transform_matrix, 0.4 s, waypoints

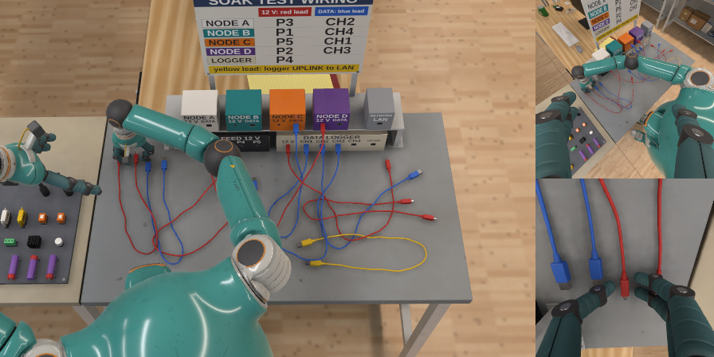R 617 -116 878, 7 1 -100, 40 92 4, 25, tips 0 -21 145, 12 21 147, -12 21 147. L 294 29 1415, 19 -60 -78, -95 -30 0, 126, tips 0 75 145, 12 -74 147, -12 -74 147. Base. Camera -440 -32 2433, 45 -22 -86, -46 -89 -2
right matrix: -0.916 0.396 0.070 0.617 0.398 0.917 0.012 -0.116 -0.059 0.038 -0.997 0.878; gripper: 0.025; thumb: 0.000 -0.021 0.145; index: 0.012 0.021 0.147; middle: -0.012 0.021 0.147
left matrix: 0.233 -0.953 0.194 0.294 -0.740 -0.303 -0.601 0.029 0.631 -0.003 -0.775 1.415; gripper: 0.126; thumb: 0.000 0.075 0.145; index: 0.012 -0.074 0.147; middle: -0.012 -0.074 0.147
base: 0.000 0.000 0.000

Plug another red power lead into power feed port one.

right matrix: -0.916 0.397 0.064 0.616 0.398 0.917 0.017 -0.115 -0.052 0.042 -0.998 0.874; gripper: 0.015; thumb: 0.000 -0.017 0.146; index: 0.012 0.015 0.147; middle: -0.012 0.016 0.147
left matrix: 0.234 -0.953 0.193 0.295 -0.740 -0.303 -0.601 0.029 0.631 -0.002 -0.776 1.414
